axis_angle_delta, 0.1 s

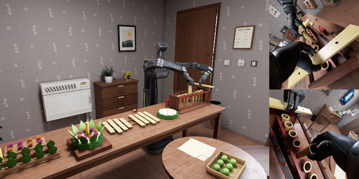R 539 52 1026, 0 2 -100, 87 50 1, 30, tips 12 18 105, 20 60 105, 5 61 105, -8 36 46, -19 35 42. L 537 265 1014, 0 0 -100, -1 100 0, 35, tips 13 -15 104, 20 -63 106, 5 -63 105, -8 -36 47, -19 -35 43. Base. Camera 1765 -1537 1488, -80 54 -25, 56 83 -1

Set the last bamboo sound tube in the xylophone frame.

right position: 0.0 0.0 -0.8; rotation: 0.03 -0.99 -0.13 0.1; gripper: 1.5; thumb: 0.0 1.5 -0.3; index: -0.1 -0.6 -0.1; middle: 0.0 -0.9 -0.3; ring: 0.0 -0.1 0.0; little: 0.0 0.0 0.0
left position: 0.0 0.0 0.0; gripper: 2.0; thumb: 0.1 -1.5 -0.3; index: -0.1 0.8 -0.1; middle: 0.0 0.8 -0.2; ring: 0.0 0.0 0.0; little: 0.0 0.0 0.0
base: 0.0 0.0 0.0
